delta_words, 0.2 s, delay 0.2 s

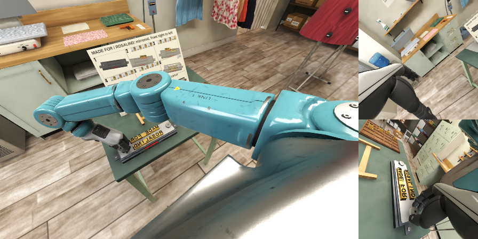R -222 469 233, 0 100 -1, 98 -1 -21, 18, tips 16 30 124, 24 63 125, 6 63 125. L -551 100 59, 0 100 0, 61 0 -79, 96, tips 15 12 123, 21 -106 124, 4 -106 125. Base. Head -38 52. Camera 520, 0 79 62, 100 0 0

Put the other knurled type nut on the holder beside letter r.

R down 6 tipaway 0 close 15t501510498i499494498m500496499 L right 0 B500500500 E501500
